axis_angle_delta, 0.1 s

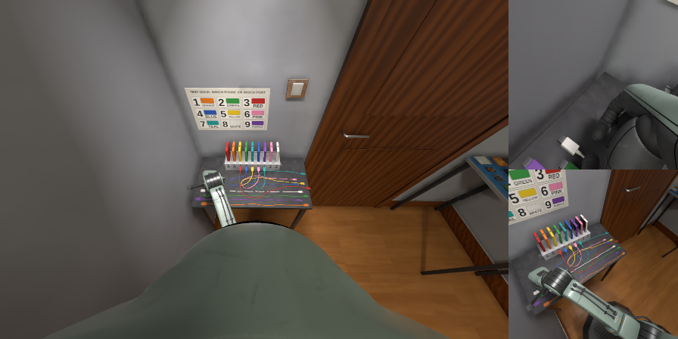R 555 270 817, -11 23 -97, 98 19 -6, 10, tips 23 36 129, 23 77 131, 8 53 89, -13 49 79. Base. Camera 102 2 1644, 58 1 -82, 2 -100 0

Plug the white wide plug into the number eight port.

position: 0.1 0.0 -0.1; rotation: 0.76 -0.18 -0.62 0.2; thumb: 0.0 0.0 0.0; index: 0.0 0.0 0.0; middle: 0.0 0.0 0.0; ring: 0.0 0.0 0.0
base: 0.0 0.0 0.0
